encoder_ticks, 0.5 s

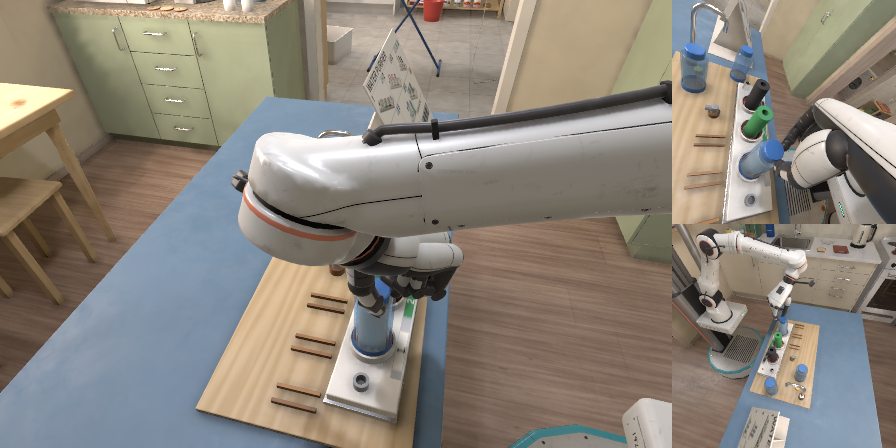R joints -8 21 82 -72 124 86, 583 -44 174, 1 0 -100, -50 -87 -1, 4, tips 19 54 175, 22 94 177, 9 64 89, -14 60 79, -31 59 72. Torso joints 366. Base. Camera 543 294 606, 22 -72 -66, -96 -28 -2
1956,2292,2978,1229,3462,3022,4,19,54,175,22,94,177,9,64,89,-14,60,79,-31,59,72,366,0,0,2048

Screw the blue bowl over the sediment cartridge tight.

1983,2355,2885,1185,3623,3043,0,27,75,168,24,83,174,9,64,89,-14,60,79,-30,59,73,367,0,0,2048
